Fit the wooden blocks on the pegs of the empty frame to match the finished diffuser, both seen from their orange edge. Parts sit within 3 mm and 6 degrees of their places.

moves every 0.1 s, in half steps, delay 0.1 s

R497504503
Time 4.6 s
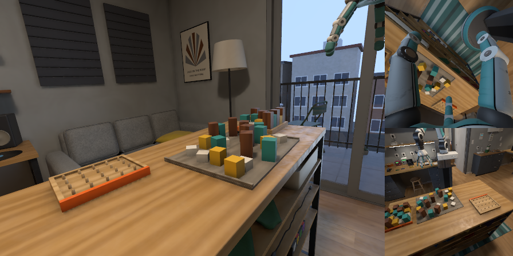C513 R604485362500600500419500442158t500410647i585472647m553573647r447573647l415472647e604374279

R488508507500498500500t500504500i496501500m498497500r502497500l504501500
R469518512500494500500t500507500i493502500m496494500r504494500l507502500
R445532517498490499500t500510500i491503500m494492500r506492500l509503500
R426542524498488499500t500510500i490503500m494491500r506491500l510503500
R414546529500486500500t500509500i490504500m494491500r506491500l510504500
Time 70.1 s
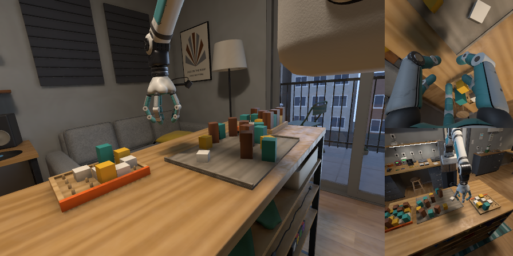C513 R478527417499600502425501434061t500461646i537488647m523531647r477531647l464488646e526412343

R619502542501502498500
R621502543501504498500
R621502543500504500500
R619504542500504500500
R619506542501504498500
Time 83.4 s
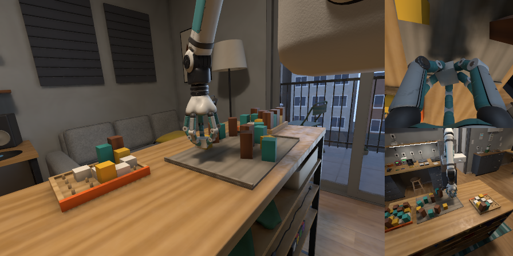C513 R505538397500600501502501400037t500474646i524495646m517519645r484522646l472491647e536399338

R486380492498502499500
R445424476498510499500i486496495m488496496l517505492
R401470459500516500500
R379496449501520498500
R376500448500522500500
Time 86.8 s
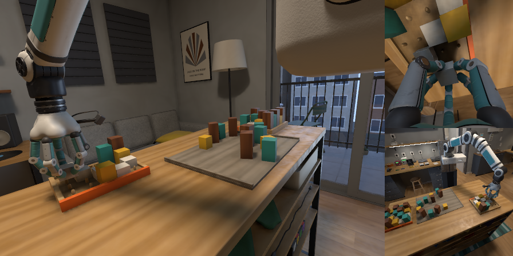C513 R414547359499600500455500411036t500474646i524494646m516519645r484522646l472491647e492432318

R502518501
R502520499
R502518499
R502518499
R502520501
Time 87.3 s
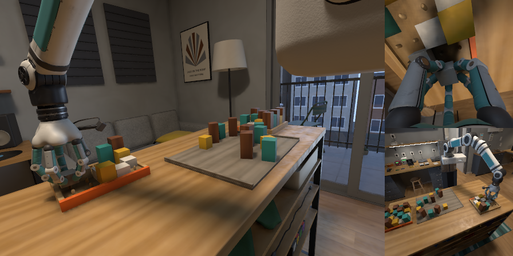C513 R414552358499600500455499411037t500474646i524494646m516519646r484522646l472491647e491435318

R502520501
R502516501
R504510499
hold
hold
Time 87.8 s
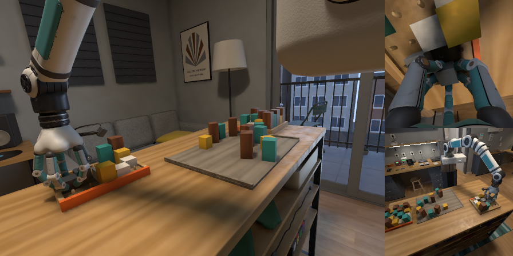C513 R413555359498600500455500411036t500474646i524494646m516519646r484522646l472491647e490438319

R504502499t499508497i493499498m492499498r507490495l515504494
Rt500503499i497498499m497500499r503496498l505502498
R504500499t500499500i500499500m500501500r500501500l499500500
Ri501499500
R502498499t500499500m500501500r499500500
R502494499t500499500i501499500m500501500r500500499l500499500
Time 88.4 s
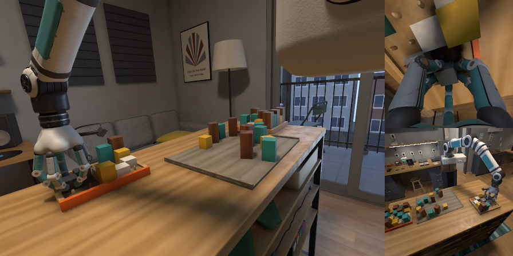C513 R414555359499600500455500411040t500472646i526495646m517520646r483524646l470491647e490437319

R502472499t500497500i503498500m502503500r498502500l498499500
R508446502t500492500i509495500m504508500r496506500l494498499
R529426521500504500500t500490500i511494500m506510500r494508500l491497499
R557426541500510500500r496506500l494498499
R580448561500516500500l497499500
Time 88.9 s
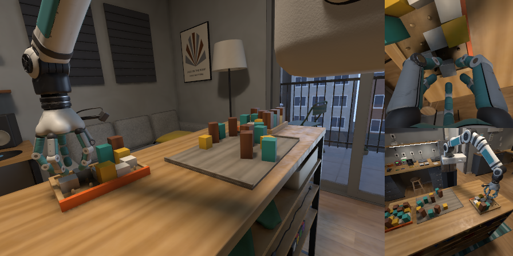C513 R420541363498600500452500412058t500462646i535489646m522529646r478530646l463488646e496424320

R594476571500518500500
R601494575501518498500
R601498575501518498500
R601500575500518500500
R601500575500518500500m499501500
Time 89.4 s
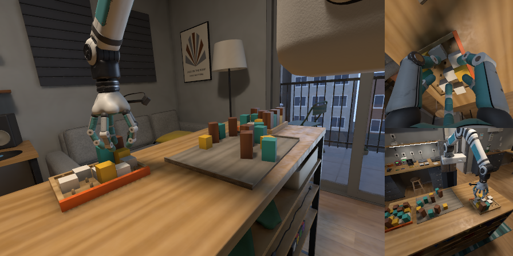C513 R446537383498600501437499422062t500461646i537488646m524531646r477531646l463488646e508414329

R603500575499518498500
R603502575501520498500
R601502575501520498500
R601502575500518500500
R601504577500518500500
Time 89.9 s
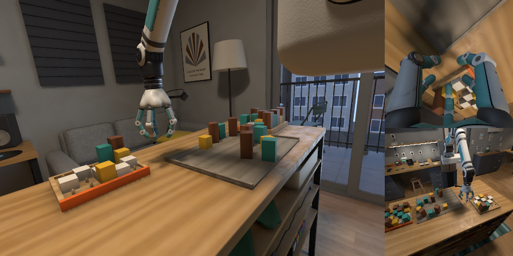C513 R474538404499600500424499435062t500461646i537488646m523532646r477531646l463488646e521412340

R601508575501518498500
R601510575501518498500
R600514572500518500500
R589520565500516500500
R576524555501514498500
